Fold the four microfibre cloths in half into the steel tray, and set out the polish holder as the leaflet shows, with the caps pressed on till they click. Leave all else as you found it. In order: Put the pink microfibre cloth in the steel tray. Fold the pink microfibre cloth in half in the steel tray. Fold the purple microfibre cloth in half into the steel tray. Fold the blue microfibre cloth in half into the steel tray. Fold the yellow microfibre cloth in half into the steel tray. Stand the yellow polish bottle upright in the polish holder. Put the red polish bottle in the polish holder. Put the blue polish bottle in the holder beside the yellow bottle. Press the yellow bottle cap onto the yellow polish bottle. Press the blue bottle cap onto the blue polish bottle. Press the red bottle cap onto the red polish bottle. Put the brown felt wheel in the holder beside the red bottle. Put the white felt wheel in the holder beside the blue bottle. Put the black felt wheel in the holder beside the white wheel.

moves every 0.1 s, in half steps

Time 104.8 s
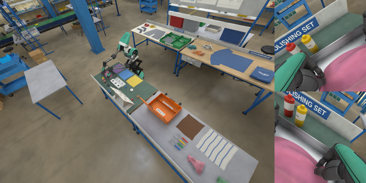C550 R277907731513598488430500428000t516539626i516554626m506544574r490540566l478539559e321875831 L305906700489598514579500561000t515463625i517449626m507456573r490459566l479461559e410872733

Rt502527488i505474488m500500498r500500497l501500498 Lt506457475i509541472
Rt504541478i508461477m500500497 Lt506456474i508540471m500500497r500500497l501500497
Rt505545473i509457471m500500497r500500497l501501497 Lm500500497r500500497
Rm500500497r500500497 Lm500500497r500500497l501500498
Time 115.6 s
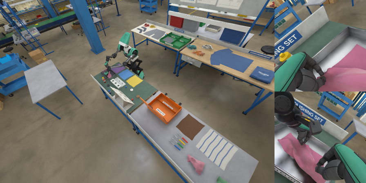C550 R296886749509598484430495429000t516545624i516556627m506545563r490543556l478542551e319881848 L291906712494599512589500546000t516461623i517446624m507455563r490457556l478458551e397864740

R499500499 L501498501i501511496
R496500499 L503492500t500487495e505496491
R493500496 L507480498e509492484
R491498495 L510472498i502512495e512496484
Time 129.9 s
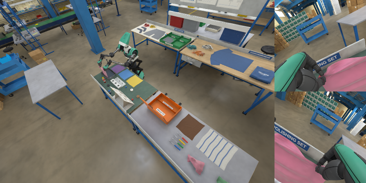C550 R271857728495595470433474430000t515545624i516557627m506545563r490543556l478542551e314861829 L302856693466594498569526567000t516461623i516446624m507455563r489457556l478458551e409857725

R512522511501502499500 L513522509503500497500e517514494
R519520518503500497500 L519520518
R522518521503500497500 L523518522503500497500
R523518522503500497500 L525518520503500497500
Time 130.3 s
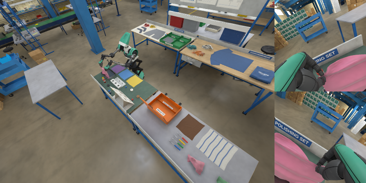C550 R275862732496596471432476430000t515545624i516557627m506545563r490543556l478542551e314865832 L306860697468595500570523568000t516461623i516446624m507455563r489457556l478458551e412861724

R522518521 L522518521503500497500
R520520519503500497500 L519522518503500497500
R517522516e499512521 L517520516
R519522515503500497500 L519522515503500497500
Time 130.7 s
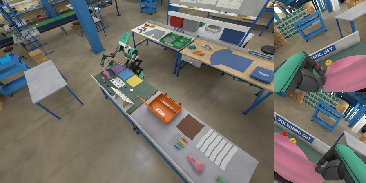C550 R279866736497596473432478430000t515545624i516557627m506545563r490543556l478542551e315869836 L310865701469595501570522568000t516461623i516446624m507455563r489457556l478458551e416866724

R520522516 L520522516
R519520518503500497500 L520522516503500497500
R517522516 L517520516
R517522516503498497500 L517520516503500497500
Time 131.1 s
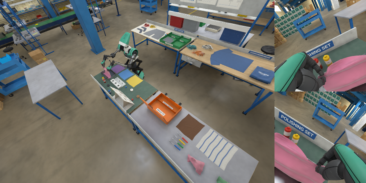C550 R283871739499597474431481430000t515545624i516557627m506545563r490543556l478542551e315872840 L314870704471596503570519569000t516461623i516446624m507455563r489457556l478458551e420870724

R517522516 L519524515
R517520516501500499500 L519522515503500497500
R519522515503500497500 L517522516
R519522515 L517520516
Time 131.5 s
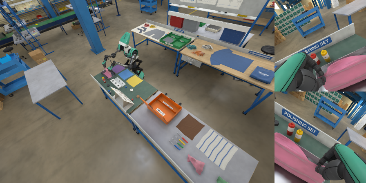C550 R287876743501597476431483429000t515545624i516557627m506545563r490543556l478542551e317876844 L318875708472596504570517569000t516461623i516446624m507455563r489457556l478458551e424873725

R517520516503500497500 L517522516503500497500
R517522516 L517522516
R517520516503500497500 L517522516503500497500
R517522516 L519520518
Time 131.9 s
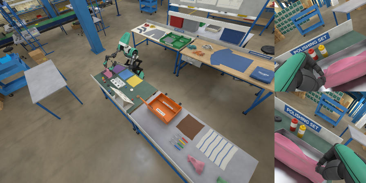C550 R291881746503597477431485429000t515545624i516557627m506545563r490543556l478542551e318879848 L322880711474596506570515570000t516461623i516446624m507455563r489457556l478458551e427877726

R519520515501500499500 L519520515503502497500
R519522515503500497500 L519522515
R517522516 L517520516503500497500
R517522516 L517522516
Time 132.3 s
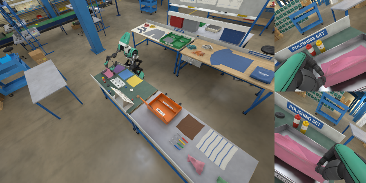C550 R295886750504598478431487429000t515545624i516557627m506545563r490543556l478542551e319882852 L326884715476597507571512569000t516461623i516446624m507455563r489457556l478458551e431880727

R517522516504500498500 L517522516501500499500
R520520516 L520522516503500497500
R520522516503500497500 L519520515e521508498
R517522516 L517522516503500497500
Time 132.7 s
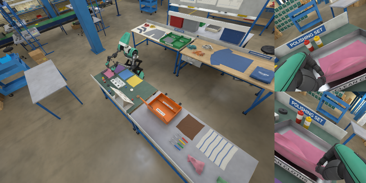C550 R299891753505598480430489429000t515545624i516557627m506545563r490543556l478542551e321884856 L330889718477597509571511570000t516461623i516446624m507455563r489457556l478458551e436882727

R516520515503500497500 L517520516
R515516514 L516518515501500499500
R513514512 L513516509501500499500
R510510507 L507508507
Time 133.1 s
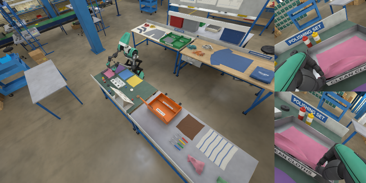C550 R302894756506598481430490429000t515545624i516557627m506545563r490543556l478542551e322886859 L333893721478597510571509570000t516461623i516446624m507455563r489457556l478458551e439884728

R503504503501500499500 L504504504
hold
R500498500
hold
hold
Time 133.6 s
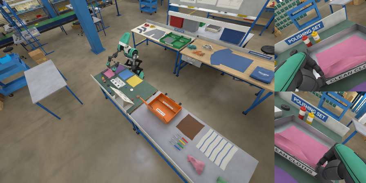C550 R302894756507598482430491429000t515545624i516557627m506545563r490543556l478542551e323886859 L333893721478597510571509570000t516461623i516446624m507455563r489457556l478458551e440884728

R497500497 L497498497
R493500493 L493498493501500499500
R488502489 L487500488
R485502483501498499500 L484502485501500499500
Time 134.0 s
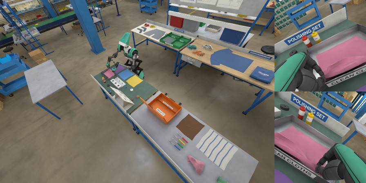C550 R300895754507598482430492429000t515545624i516557627m506545563r490543556l478542551e322886858 L331893719479597511571508570000t516461623i516446624m507455563r489457556l478458551e438884728

R482502481 L480504484501500499500
R481502479501500499500 L478502482501500499500
R480504481503500497500 L480504481501500499500
R481504482t506538476 L480504481503500500500
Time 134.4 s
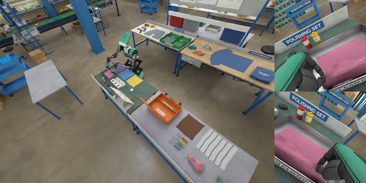C550 R296896750509598484431494428000t515545624i516557627m506545563r490543556l478542551e321884853 L327894715480597512571506570000t516461623i516446624m507455563r489457556l478458551e434882728

R481506482501500499500 L480504481501500499500
R480506481 L481506482501500499500
R480508481501500499500 L480508484
R480510484 L480510484501498499500
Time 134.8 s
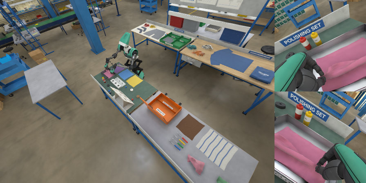C550 R292897746510598485431496428000t515545624i516557627m506545563r490543556l478542551e321883849 L322896712482597513571504570000t516461623i516446624m507455563r489457556l478458551e430881728

R480510484 L481510482501498499500
R481510482501500499500 L481510482501500499500
R481510482 L481510482
R480510484 L481510482
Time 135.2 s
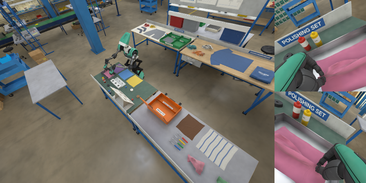C550 R288900742511598486431498428000t515545624i516557627m506545563r490543556l478542551e321882845 L318898708483597514571502570000t516461623i516446624m507455563r489457556l478458551e425879728

R481508482500500500500 L480510484501500499500
R481508482501500499500 L481508482
R481508482 L480506481
R480506481 L480508481
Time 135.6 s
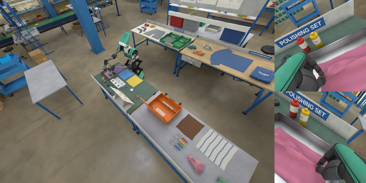C550 R283902738512598487431499428000t515545624i516557627m506545563r490543556l478542551e320880840 L314900704484597515571501570000t516461623i516446624m507455563r489457556l478458551e421877729

R480508481 L481508482
R480506484 L480506484500500500500
R480506484501500499500 L480506484
R481506485 L483504484
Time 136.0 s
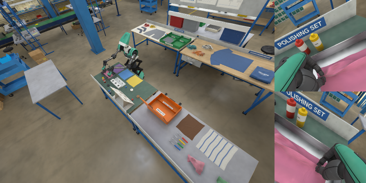C550 R279903735513598488431500428000t515545624i516557627m506545563r490543556l478542551e320877836 L309902700484597516571500570000t516461623i516446624m507455563r489457556l478458551e416874730

R487504488 L487504488
R491502492 L491502492500500500500
R496500496
L500500500
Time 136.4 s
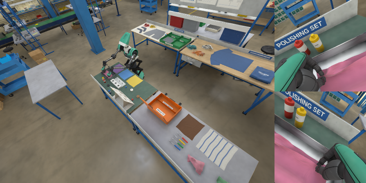C550 R277904733512598488431500428000t515545624i516557627m506545563r490543556l478542551e320875833 L308902698484598516572500570000t516461623i516446624m507455563r489457556l478458551e414873730

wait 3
Rt505534480i509457475m500500501r500500501 L500502500t501489496i502509496m500500501r500500501
R500502500t502513492i504477489m500498503r500499504l501498502 Lt500499499i500499499m500500503l501502502
R500504500t500488500i500505499m500497507r500498509l500499504 L500502500t499511501i499488501m500501508r500501505l501503506
R501504501t499479501i498513499m500499510r500499506l500498505 L500502500t499515502i498485502m500501509r500502505l501502507
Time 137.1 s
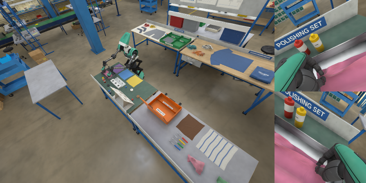C550 R277905733512598488431500428000t516543623i518557626m506543566r490541560l479540553e320875833 L308903698484598516571500570000t516463623i516443624m507456566r490457558l478460554e414873730

Rt499477501i497515498 Lt499515502i498487502r500501504
Rt499486501i498511499r500500502l500500502 Lt500507501i499494501m500501504r500500502l500500503
R500496500t500496500i500503500l500500502 L501496501m499500502r500500502
R500494500r500500502 L501494501r500500502
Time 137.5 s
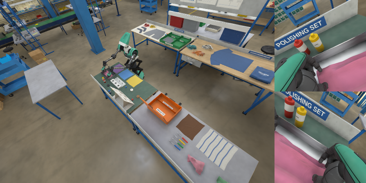C550 R277905733512598488431500428020t515522624i515571625m506543574r490541564l478540557e320876833 L308903698484598516571500570018t515476625i515430626m507457574r490458563l478461559e414873730

R500490500r500499501l501500502 L500490500r500500502
R500484500t500501500r500499501 L500484500r500500502
R501476501 L501476501
R504468504l500499501 L504468504r500501501
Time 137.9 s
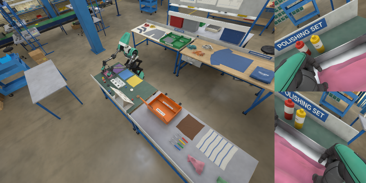C550 R277902733512598488431500428018t515524624i515570625m506543574r490540566l479540559e320875833 L308900698484598516571500570018t515476625i515430626m506456574r490459565l478461559e414872730

R509460508499500501500e490490510 L509460508
R513454512497500503500 L513454512500500503500r500501501
R520452519497500503500 L519452518499500504500
R526454525497500503500 L526454522496500504500e525504485
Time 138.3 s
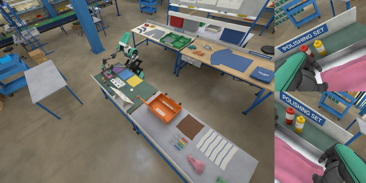C550 R280893736511598486430497428018t515524624i515570625m506543574r490540566l478539559e318874836 L310891701482597515571502570018t515476625i515430626m506456574r490460566l478461559e416872728

R531456526497500503500 L531456526
R533462529497500503500 L533460529497500503500
R532470527 L531468529
R526478525 L525478523
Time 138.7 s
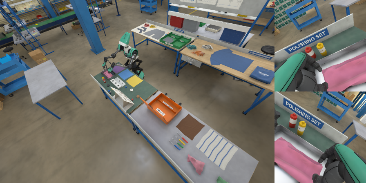C550 R286884741508598484430494428018t515524624i516570625m506543574r490540566l478539559e317876841 L317883707480597512571506570018t515476625i515430626m506456574r490460566l478461559e422873726

R515488514 L515490514
R504496504 L504496504
hold
hold
